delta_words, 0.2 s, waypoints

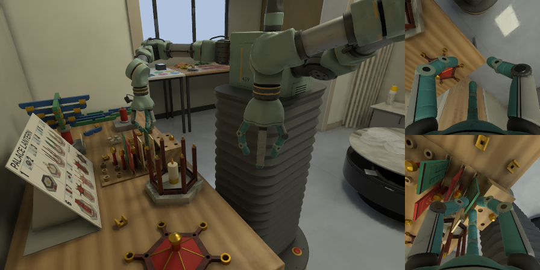R -251 382 921, 1 100 0, 88 -1 47, 19, tips 0 -17 146, 15 8 147, -15 9 146. L 140 292 513, 0 100 0, 96 0 28, 62, tips 0 39 147, 33 -20 147, -34 -19 147. Base. Camera 532, -1 41 91, 100 2 0

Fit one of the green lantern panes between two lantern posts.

R down 12 tipaway 0 close 9t500504500i495497499m504498500 L right 0 open 1t500500500i500500500m500500500
